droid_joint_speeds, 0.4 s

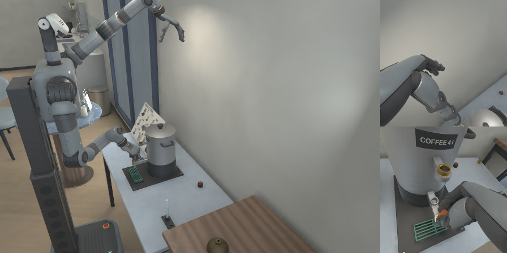R joints -1 16 -63 94 -25 -71 114, 383 14 169, 4 35 -94, 80 -57 -17, 8, tips 17 36 124, 25 59 125, 6 61 124, -13 41 60. L joints 121 32 -67 41 -98 93 -145, 631 -24 880, 0 0 -100, -100 0 0, 96, tips 17 13 122, 29 -106 123, 6 -107 125, -18 -107 121. Torso joints 885. Base. Camera 174 -1391 1115, 34 82 -46, 93 -38 2

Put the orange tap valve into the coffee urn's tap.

[0.00, -0.01, 0.00, -0.04, -0.01, 0.03, 0.02, 1.00, 0.000, 0.000, 0.000, 0.000, 0.000, 0.000, 0.000, 0.000, 0.000, 0.000, 0.000, 0.000, 0.00, 0.00, 0.00, 0.00, 0.00, 0.00, 0.00, 0.00, 0.000, 0.000, 0.000, 0.000, 0.000, 0.000, 0.000, 0.000, 0.000, 0.000, 0.000, 0.000, 0.000, 0.000, 0.000, 0.000]
